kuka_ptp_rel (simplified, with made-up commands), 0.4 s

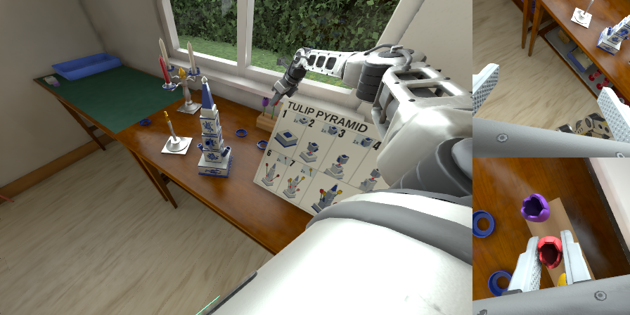R joints 87 59 -102 43 -68 57 -31, 574 -549 142, 41 7 -91, 18 -98 0, 22. L joints 73 126 -30 117 -36 80 -16, 258 373 490, 62 -40 -68, -48 -87 7, 110. Torso joints 462. Base. Head -33 48. Camera 106 -43 513, 56 -36 -74, -54 -84 0

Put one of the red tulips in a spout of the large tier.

R: PTP_REL {A1 9.33, A2 0.56, A3 -3.10, A4 6.14, A5 -6.25, A6 4.43, A7 9.85}
R: GRIP(14.3)
L: PTP_REL {A1 -0.14, A2 -0.06, A3 0.18, A4 -0.08, A5 0.00, A6 0.03, A7 0.07}
